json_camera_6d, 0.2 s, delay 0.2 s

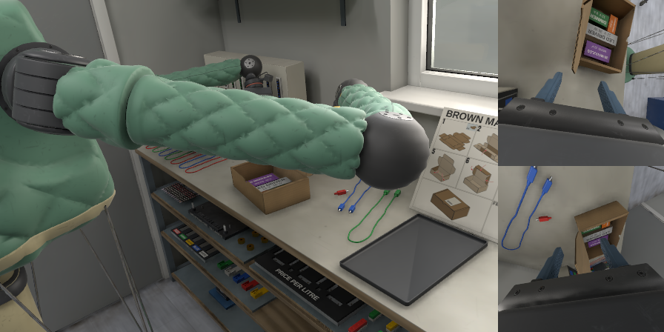R 215 -42 1292, -25 66 71, -90 11 -42, 70. L 45 -163 1622, 19 97 -14, -90 12 -43, 68. Base. Camera 699, -13 -90 -41
{"right": {"position": [0.215, -0.042, 1.292], "rotation": [0.354, 0.746, -0.565, -0.903, 0.114, -0.415], "gripper": 0.070}, "left": {"position": [0.045, -0.163, 1.622], "rotation": [0.397, -0.204, -0.895, -0.897, 0.118, -0.425], "gripper": 0.068}, "base": [0.000, 0.000, 0.000]}

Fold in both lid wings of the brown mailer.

{"right": {"position": [0.206, -0.045, 1.333], "rotation": [0.330, 0.746, -0.578, -0.904, 0.072, -0.422], "gripper": 0.008}, "left": {"position": [0.073, -0.144, 1.597], "rotation": [0.411, -0.203, -0.889, -0.899, 0.075, -0.432], "gripper": 0.008}, "base": [0.000, 0.000, 0.000]}
